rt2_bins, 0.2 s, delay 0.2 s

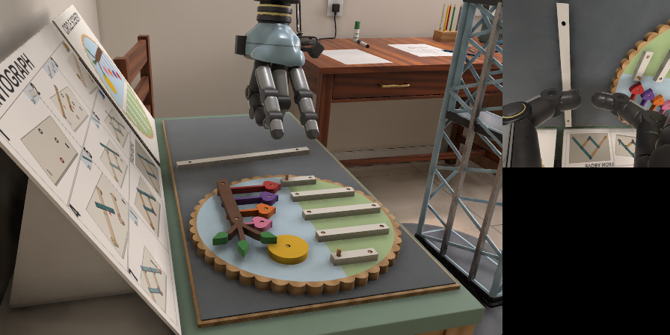R 608 129 848, 10 14 -99, -3 99 14, 12, tips 0 -19 158, 30 124 157, 0 17 160, -30 124 157. Camera 882 869 1123, -29 -86 -42, -95 31 2

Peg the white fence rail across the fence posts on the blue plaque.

0 128 123 115 129 130 127 234 128 128 128 128 128 128 128 128 128 128 128 128
